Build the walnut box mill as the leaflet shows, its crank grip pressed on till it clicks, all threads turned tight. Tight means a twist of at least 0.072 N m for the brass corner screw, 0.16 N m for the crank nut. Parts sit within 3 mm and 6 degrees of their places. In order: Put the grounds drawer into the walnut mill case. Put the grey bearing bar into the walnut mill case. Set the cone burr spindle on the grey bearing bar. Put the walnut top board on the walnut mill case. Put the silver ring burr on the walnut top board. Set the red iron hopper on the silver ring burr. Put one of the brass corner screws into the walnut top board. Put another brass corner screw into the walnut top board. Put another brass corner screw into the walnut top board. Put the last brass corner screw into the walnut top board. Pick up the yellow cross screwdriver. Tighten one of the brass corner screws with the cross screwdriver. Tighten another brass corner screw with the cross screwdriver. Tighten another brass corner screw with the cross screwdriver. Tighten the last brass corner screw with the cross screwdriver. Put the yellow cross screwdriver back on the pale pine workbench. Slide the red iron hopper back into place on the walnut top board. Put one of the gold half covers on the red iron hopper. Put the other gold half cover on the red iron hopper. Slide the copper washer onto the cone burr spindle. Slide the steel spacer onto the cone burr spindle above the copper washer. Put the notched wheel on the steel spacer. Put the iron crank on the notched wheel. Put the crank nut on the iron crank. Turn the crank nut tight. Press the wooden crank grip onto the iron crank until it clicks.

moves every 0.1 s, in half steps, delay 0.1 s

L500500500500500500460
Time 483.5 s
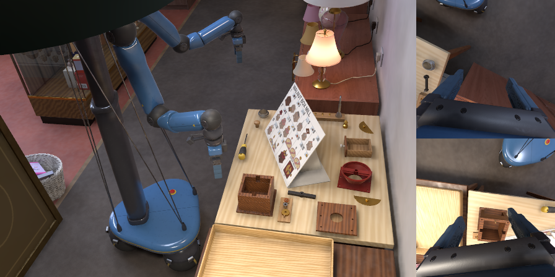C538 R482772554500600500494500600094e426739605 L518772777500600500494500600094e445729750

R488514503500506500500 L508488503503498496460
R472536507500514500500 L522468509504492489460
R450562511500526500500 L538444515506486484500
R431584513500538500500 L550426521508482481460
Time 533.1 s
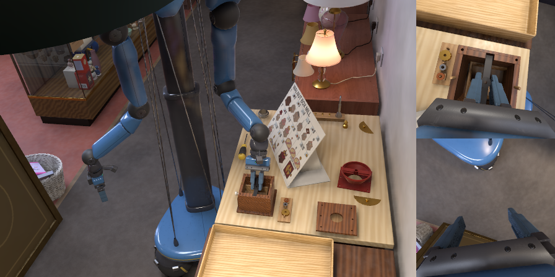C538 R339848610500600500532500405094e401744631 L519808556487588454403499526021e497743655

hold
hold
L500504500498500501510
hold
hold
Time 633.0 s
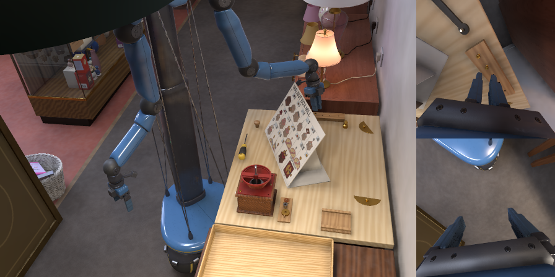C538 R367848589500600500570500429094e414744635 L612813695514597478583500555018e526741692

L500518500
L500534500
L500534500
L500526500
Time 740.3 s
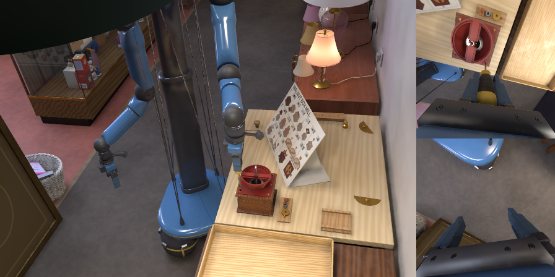C538 R348848631500600500552500415094e405744665 L503767548501600499461500408030e502713627

L500506500500592500500
L500502500500556500500
L498496500500514500500
L498494500498466500500
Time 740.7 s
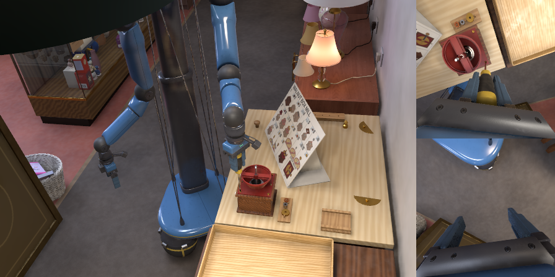C538 R348848631500600500552500415094e405744665 L503767547501600499427500431030e502714628

L500496500498428500500
L500500502500404502500
L500500502500388502500
L500500500500384500500
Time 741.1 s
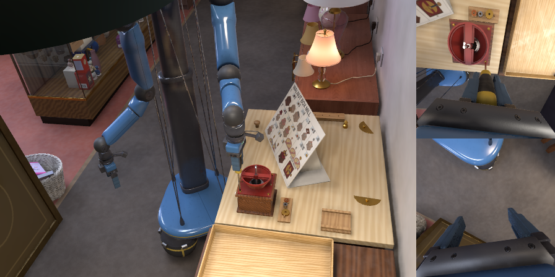C538 R348848631500600500552500415094e405744665 L502766548501600499487499401030e502714628

L500500500500382500500
L500500500498382500500
L500500500498382502500
L500502500498382502500
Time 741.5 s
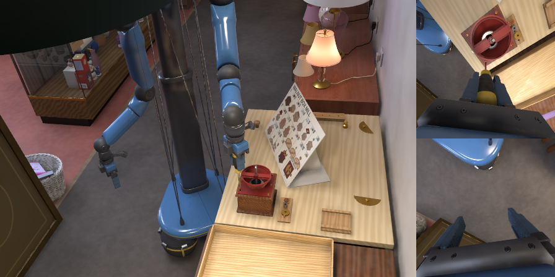C538 R348848631500600500552500415094e405744665 L502766547501600499570499428030e502714628

L500500500500382500500
L500500502500384500500
L500500500498384502500
L500502500498382502500
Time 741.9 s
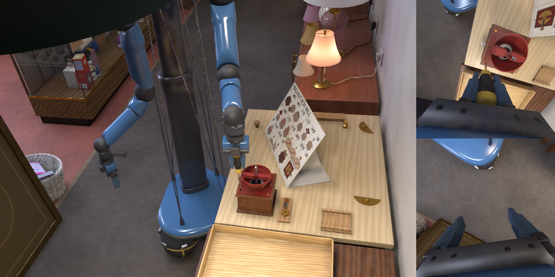C538 R348848631500600500552500415094e405744665 L502766548501600499600499509030e502714628

L500500500500380500500
L500500500500382500500
L500500500498384500500
L500500502498382500500
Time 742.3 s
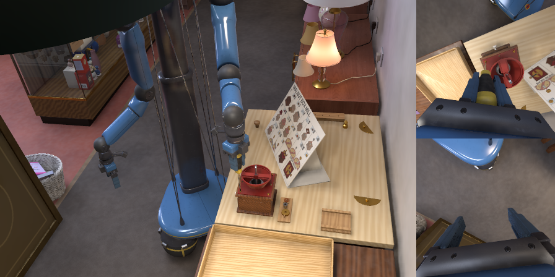C538 R348848631500600500552500415094e405744665 L503766547501600499555500584030e502713627

L500500502498382502500
L500500500498382502500
L500502500498384500500
L500502500500394500500
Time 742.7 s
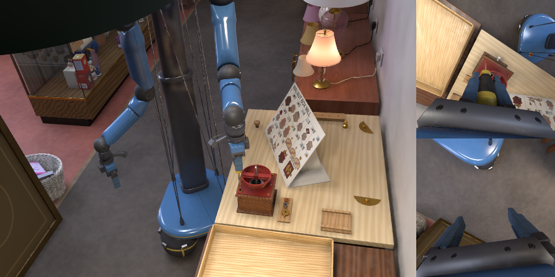C538 R348848631500600500552500415094e405744665 L503766547501600499469501595030e502714628

L500502500500412500500
L500506500498448500500
L498512502
L500508500500498500500
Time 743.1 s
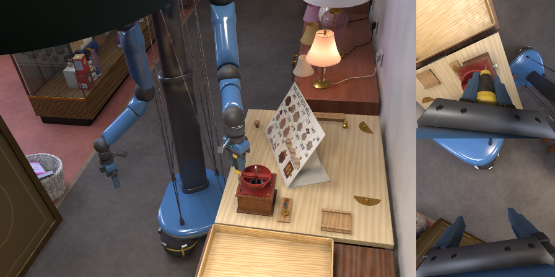C538 R348848631500600500552500415094e405744665 L502767548501600499433502574030e502714628

L500508500
hold
hold
L500508500500540500500
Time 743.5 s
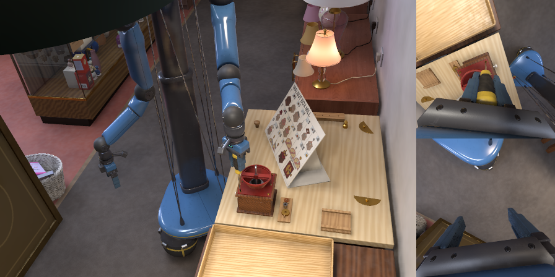C538 R348848631500600500552500415094e405744665 L502767547501600499433501574030e502713628

L500508502500578500500
L500508502500592500500
L500508500502592500500
L500508500502592500500
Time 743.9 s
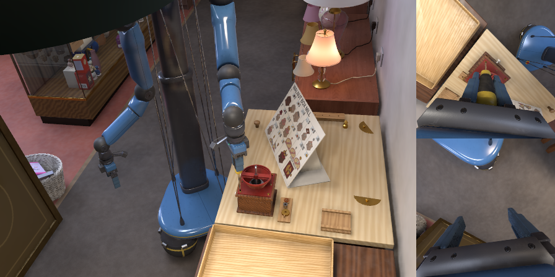C538 R348848631500600500552500415094e405744665 L502767548501600499489501599030e502714628

L500508500502594500500
L500508500500594500500
L500508500500594500500
L500508500500594500500
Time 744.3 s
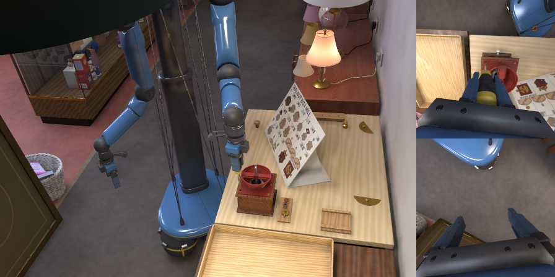C538 R348848631500600500552500415094e405744665 L502767548501600499555500584030e502713628

L500508500500594500500
L500508500500594500500
L500508500500592500500
L500508500500592500500
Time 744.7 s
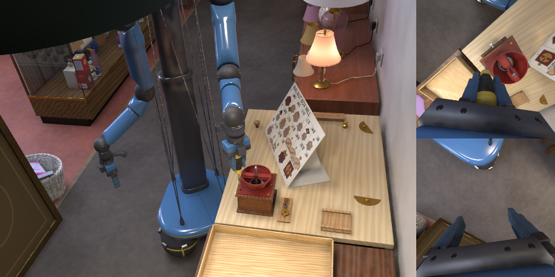C538 R348848631500600500552500415094e405744665 L502767548501600499596499529030e502713628

L500508500500594500500
L500508500500594500500
L500508500500594498500
L500508500500594498500
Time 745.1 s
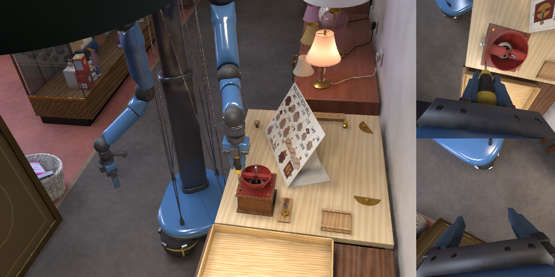C538 R348848631500600500552500415094e405744665 L502767548501600499592499462030e502714628

L500508500500590500500
L500508500500570500500
L500502498500498500500
hold
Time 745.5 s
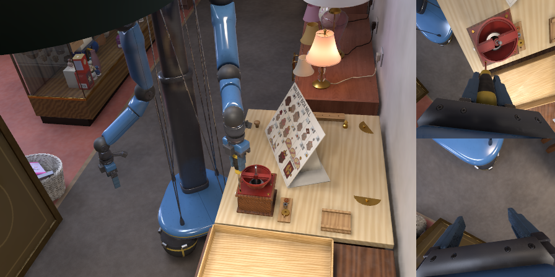C538 R348848631500600500552500415094e405744665 L502767548501600499573499432030e502714628

hold
L500502500
hold
hold
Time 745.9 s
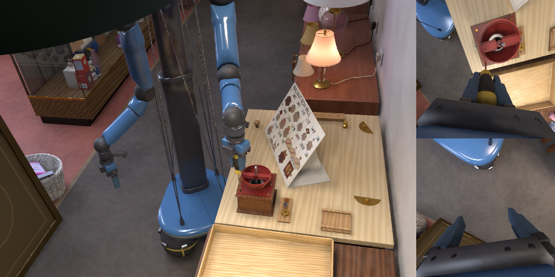C538 R348848631500600500552500415094e405744665 L502767548501600499576499435030e502713628

L500494500
L500484500500498500500
L502484498500480500500
L505490493500456500500
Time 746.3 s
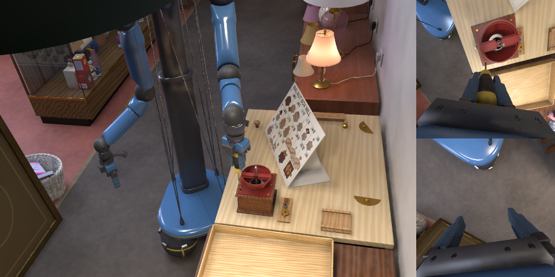C538 R348848631500600500552500415094e405744665 L503764547501600499580499440030e502713627

L510494486500430500500
L513496479498410502500
L518494474498398502500
L526494473500396502500
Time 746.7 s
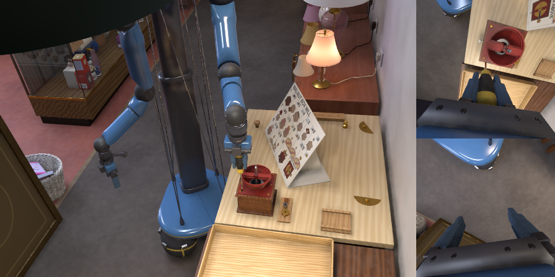C538 R348848631500600500552500415094e405744665 L505763543500600499600500500030e503708623

L532494474498396500500
L537494477498394500500
L541496480500394500500
L546498486500396502500
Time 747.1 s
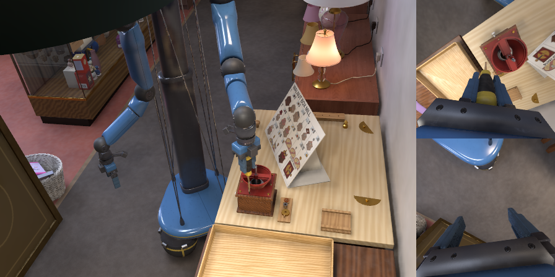C538 R348848631500600500552500415094e405744665 L513762538501600500570500572030e507700618

L548502493498394502500
L545504500498394500500
L542504507500396500500
L539504511500396500500
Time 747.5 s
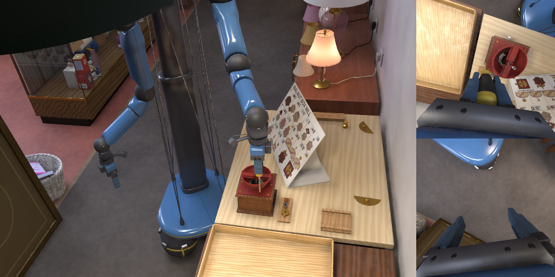C538 R348848631500600500552500415094e405744665 L523763537500600499497501600030e513697617

L533506512500396500500
L524508512500400500500
L518506511500418500500
L509504506500440500500
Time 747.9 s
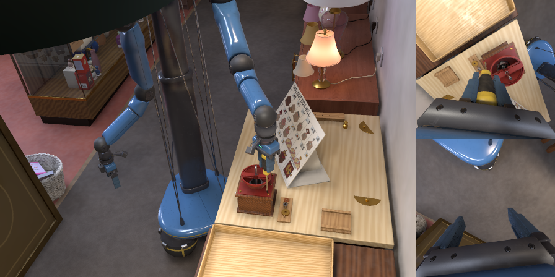C538 R348848631500600500552500415094e405744665 L529764540500600500431501573030e515700619

L505502503500466500500
L500500502
hold
L498500500500500500500
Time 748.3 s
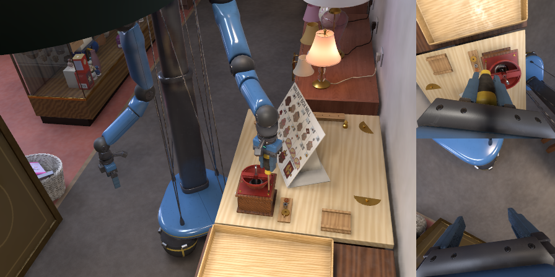C538 R348848631500600500552500415094e405744665 L530764540500600500421501561030e516700619

L500500500
hold
L500502500
L498508500
L498512500
L498514500
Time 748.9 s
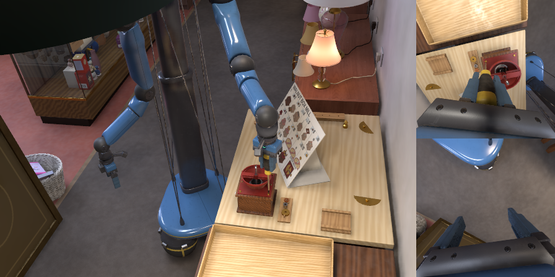C538 R348848631500600500552500415094e405744665 L530765540500600500421500561030e516700619

L500510500498526500500
L500508500498564500500
L500508500500592500500
L500508500500610500500
